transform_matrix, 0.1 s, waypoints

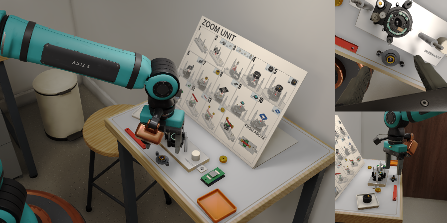R 449 -322 53, 0 0 -100, 54 -84 0, 74. Camera -96 -921 814, 54 57 -62, 72 -69 -1
matrix: 0.841 0.540 -0.003 0.449 0.540 -0.841 0.000 -0.322 -0.002 -0.002 -1.000 0.053; gripper: 0.074

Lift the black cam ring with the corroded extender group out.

matrix: 0.231 0.973 -0.004 0.456 0.973 -0.231 0.000 -0.320 -0.001 -0.004 -1.000 0.080
